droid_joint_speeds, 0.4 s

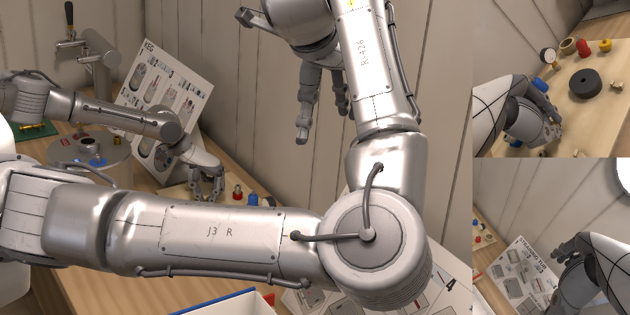R joints 60 86 -15 113 -93 98 -139, 499 -333 538, 0 0 -100, 100 0 0, 104, tips 9 -10 133, 25 112 135, 7 113 135, -11 113 131. L joints 60 36 -72 58 89 -36 -21, 791 200 40, 0 0 -100, -69 72 0, 1, tips 17 -41 134, 26 -59 136, 7 -58 135, -11 -44 67. Torso joints 776. Base. Camera -278 -866 980, 65 59 -48, 68 -73 3

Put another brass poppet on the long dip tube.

[0.00, 0.00, 0.00, 0.00, 0.00, 0.00, 0.00, 0.00, 0.000, 0.000, 0.000, 0.000, 0.000, 0.000, 0.000, 0.000, 0.000, 0.000, 0.000, 0.000, 0.01, 0.02, 0.00, 0.04, -0.01, -0.01, 0.03, 1.00, 0.000, 0.000, 0.000, 0.000, 0.000, 0.000, 0.000, 0.000, 0.000, 0.000, 0.000, 0.000, 0.000, 0.000, 0.000, 0.000]
